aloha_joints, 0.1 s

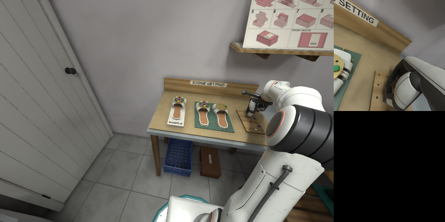R joints 26 21 86 -8 42 -16, 702 -282 848, 0 0 -100, 92 -39 0, 0, tips 24 51 155, 26 77 157, 10 61 96, -14 57 85, -30 57 77. Torso joints 287. Base. Camera 26 170 1364, 76 14 -64, 18 -98 0
[0.453, 0.370, 1.498, -0.139, 0.735, -0.274, 0.00, 0.024, 0.051, 0.155, 0.026, 0.077, 0.157, 0.010, 0.061, 0.096, -0.014, 0.057, 0.085, -0.030, 0.057, 0.077, 0.287, 0.000, 0.000, 0.000]

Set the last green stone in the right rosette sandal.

[0.453, 0.368, 1.478, -0.148, 0.760, -0.279, 0.00, 0.024, 0.054, 0.153, 0.026, 0.074, 0.155, 0.010, 0.062, 0.093, -0.015, 0.058, 0.082, -0.030, 0.058, 0.075, 0.287, 0.000, 0.000, 0.000]
